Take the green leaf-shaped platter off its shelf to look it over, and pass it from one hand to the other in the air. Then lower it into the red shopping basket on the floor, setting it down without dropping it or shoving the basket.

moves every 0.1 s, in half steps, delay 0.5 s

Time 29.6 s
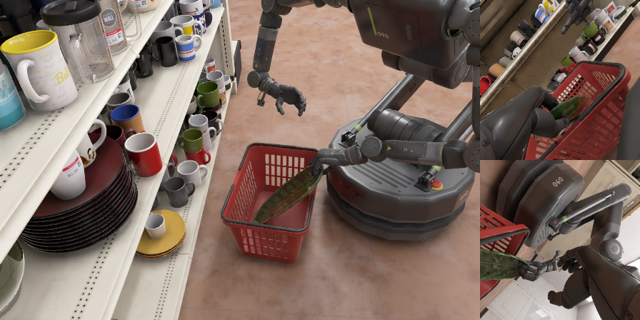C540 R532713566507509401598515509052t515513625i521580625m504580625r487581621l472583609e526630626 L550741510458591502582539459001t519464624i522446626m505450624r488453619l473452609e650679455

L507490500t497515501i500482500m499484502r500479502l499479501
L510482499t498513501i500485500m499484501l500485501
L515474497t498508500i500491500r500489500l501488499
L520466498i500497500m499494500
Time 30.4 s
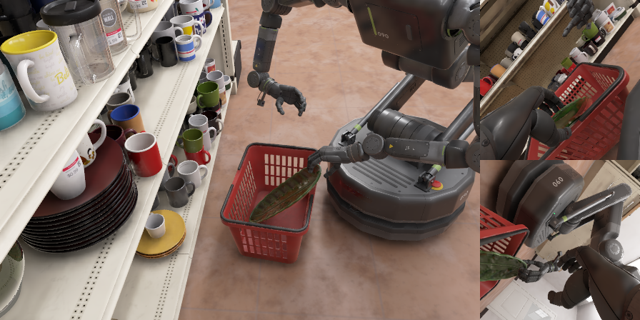C540 R532713566507509401598515509052t515513625i521580625m504580625r487581621l472583609e526630626 L552738510458591501583538459044t516483625i521423626m505425626r487426621l472424610e650679453

L522420499
L520418498
L517432499
L512450500
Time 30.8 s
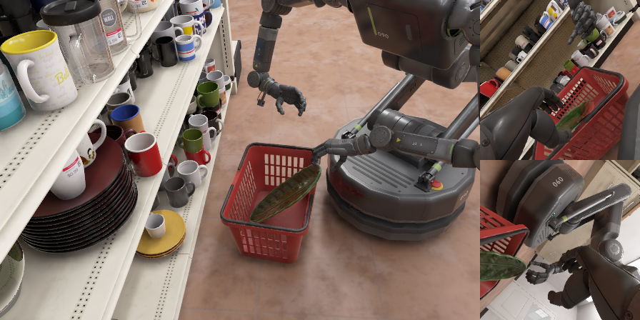C540 R532713566507509401598515509052t515513625i521580625m504580625r487581621l472583609e526630626 L557727509458591501583538459048t515485624i521422626m504422626r487421621l473420609e653676446

L507472500
L503488499
hold
hold
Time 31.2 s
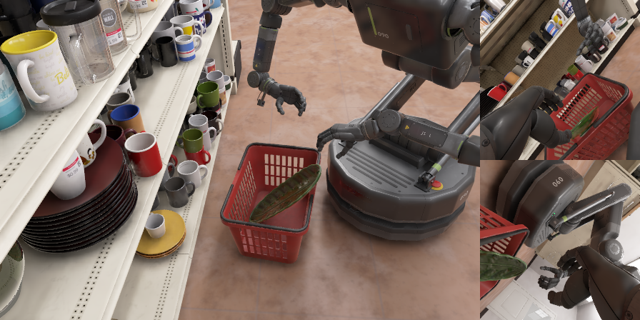C540 R532713566507509401598515509052t515513625i521580625m504580625r487581621l472583609e526630626 L560712509458591501583538459048t515485624i521422626m504422626r487421621l473419609e655673441

hold
hold
L499498502
hold
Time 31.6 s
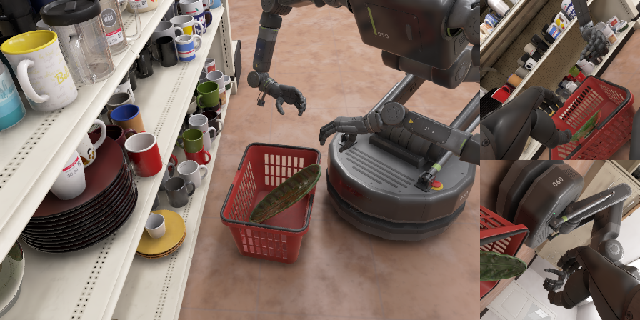C540 R532713566507509401598515509052t515513625i521580625m504580625r487581621l472583609e526630626 L561709509459591501583538459048t515485624i521422626m504422626r487421621l473419609e655673440

hold
hold
hold
hold
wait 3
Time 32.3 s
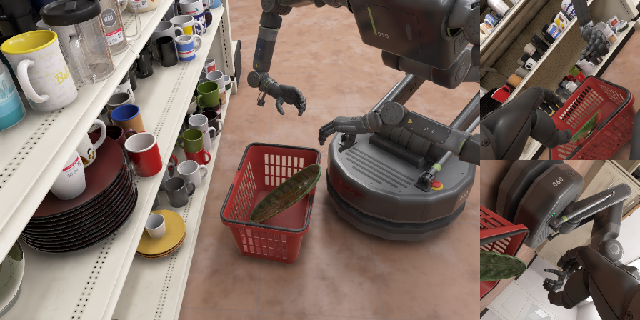C540 R532713566507509401598515509052t515513625i521580625m504580625r487581621l472583609e526630626 L561709509459591501583538459048t515485624i521422626m504422626r487421621l473419609e655673441

hold
hold
hold
hold
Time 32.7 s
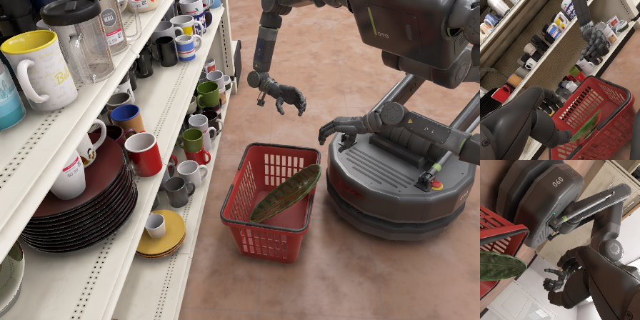C540 R532713566507509401598515509052t515513625i521580625m504580625r487581621l472583609e526630626 L561709509458591501583538459048t515485624i521422626m504422626r487421621l473419609e655673441

hold
hold
hold
hold
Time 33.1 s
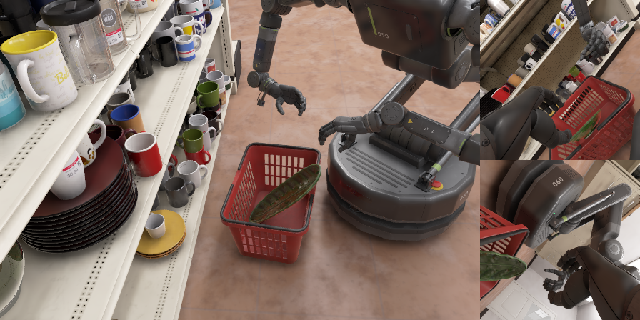C540 R532713566507509401598515509052t515513625i521580625m504580625r487581621l472583609e526630626 L561709509458591501583538459048t515485624i521422626m504422626r487421621l473419609e655673441

done
